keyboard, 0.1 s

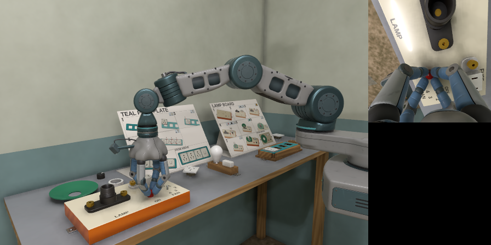R -108 308 719, 0 100 0, 33 0 94, 14, tips 0 -17 157, 17 0 157, 0 17 157, -17 0 157. Base. Camera 374, 0 15 99, 100 2 0

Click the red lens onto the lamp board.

> thumb 0 -2 1 index 1 0 0 middle 0 2 1 ring -2 0 0
